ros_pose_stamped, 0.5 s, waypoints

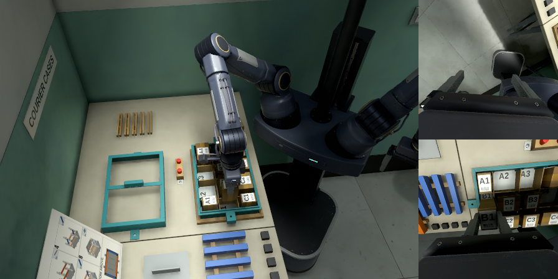R 502 -126 159, -1 0 -100, -76 -64 1, 37. L 289 333 310, 0 0 -100, 0 -100 0, 110. Base. Camera 1108 196 1135, -56 -37 -74, -55 84 0
right_pose: {position: {x: 0.5020, y: -0.1256, z: 0.1585}, orientation: {x: 0.907, y: -0.422, z: -0.003, w: 0.003}}
right_gripper: {position: 0.0371}
left_pose: {position: {x: 0.2891, y: 0.3334, z: 0.3104}, orientation: {x: -1.000, y: 0.000, z: 0.001, w: 0.000}}
left_gripper: {position: 0.1100}
base: {forward: 0.0000, left: 0.0000, turn_left: 0.000}

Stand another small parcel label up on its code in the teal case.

right_pose: {position: {x: 0.5056, y: -0.1233, z: 0.1356}, orientation: {x: 0.906, y: -0.424, z: -0.002, w: -0.001}}
right_gripper: {position: 0.0335}
left_pose: {position: {x: 0.2885, y: 0.3328, z: 0.3106}, orientation: {x: -1.000, y: 0.000, z: 0.000, w: 0.000}}
base: {forward: 0.0000, left: 0.0002, turn_left: 0.000}
